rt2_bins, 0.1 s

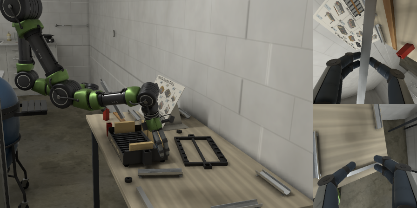R 565 -541 184, 20 -39 -90, -12 -92 38, 42, tips 0 -30 145, 12 29 146, -12 29 146. L 529 278 190, 80 56 -21, -55 54 -64, 13, tips 0 15 144, 12 -15 146, -12 -15 146. Base. Camera 134 -1739 728, 31 91 -26, 95 -31 2

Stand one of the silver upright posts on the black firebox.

0 127 120 128 132 127 114 170 128 128 128 128 128 128 128 128 128 132 120 131 136 130 117 255 128 128 128 128 128 128 128 128 128 128 128 128
